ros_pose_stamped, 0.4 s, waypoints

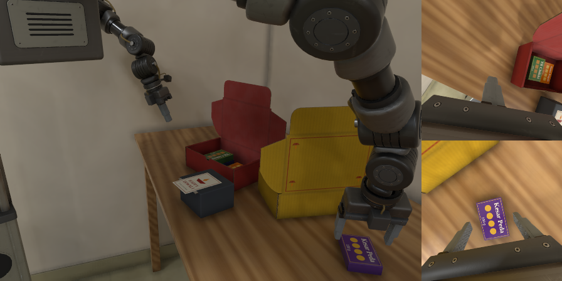R 498 -562 60, 24 20 -95, 62 -78 0, 90. L 515 216 148, 30 -20 -93, -1 -98 20, 0. Base. Camera -111 -777 475, 61 72 -34, 76 -65 0
right_pose: {position: {x: 0.4979, y: -0.5619, z: 0.0596}, orientation: {x: -0.932, y: -0.327, z: -0.149, w: 0.053}}
right_gripper: {position: 0.0903}
left_pose: {position: {x: 0.5146, y: 0.2161, z: 0.1484}, orientation: {x: 0.983, y: 0.011, z: 0.154, w: 0.102}}
left_gripper: {position: 0.0000}
base: {forward: 0.0000, left: 0.0000, turn_left: 0.000}

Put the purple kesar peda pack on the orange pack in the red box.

right_pose: {position: {x: 0.4962, y: -0.5608, z: 0.0198}, orientation: {x: -0.932, y: -0.327, z: -0.149, w: 0.054}}
right_gripper: {position: 0.0782}
left_pose: {position: {x: 0.5150, y: 0.2159, z: 0.1482}, orientation: {x: 0.983, y: 0.011, z: 0.154, w: 0.102}}
left_gripper: {position: 0.0032}
base: {forward: -0.0001, left: 0.0000, turn_left: 0.000}
